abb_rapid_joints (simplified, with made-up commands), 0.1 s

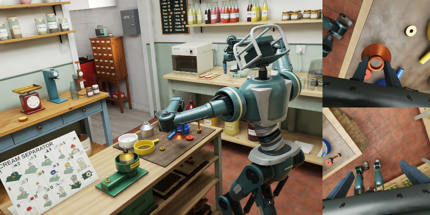R joints 137 33 -118 81 -53 98 -140, 476 -203 397, 0 0 -100, 0 -100 0, 110. L joints 64 69 -68 115 -99 90 -13, 399 311 107, 1 -1 -100, 84 54 0, 37. Torso joints 387. Base. Camera -955 1119 870, 83 -43 -35, -49 -87 -10
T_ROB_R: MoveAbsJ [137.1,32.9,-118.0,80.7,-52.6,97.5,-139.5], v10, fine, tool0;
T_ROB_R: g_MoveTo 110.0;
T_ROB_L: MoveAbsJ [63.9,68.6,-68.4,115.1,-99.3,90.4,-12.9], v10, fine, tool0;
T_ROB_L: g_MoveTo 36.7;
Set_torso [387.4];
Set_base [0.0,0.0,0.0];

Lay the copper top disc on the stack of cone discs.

T_ROB_L: MoveAbsJ [65.7,75.2,-65.6,115.0,-94.6,92.7,-19.2], v300, fine, tool0;
T_ROB_L: g_MoveTo 28.4;
Set_base [-0.1,0.0,0.0];
